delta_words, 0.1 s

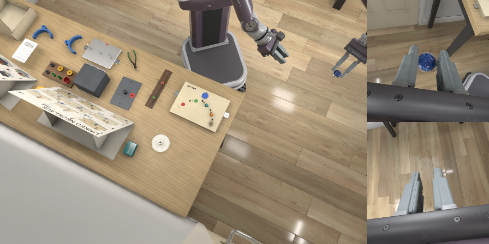R 345 1109 621, 69 64 -33, -44 1 -90, 20. L 545 1086 542, -56 64 -52, -68 0 73, 30. Base. Camera 2109, -5 95 30, 100 5 0

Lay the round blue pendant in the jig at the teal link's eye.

R down 20 tipaway 0 L left 1 down 21 close 30 B500500500
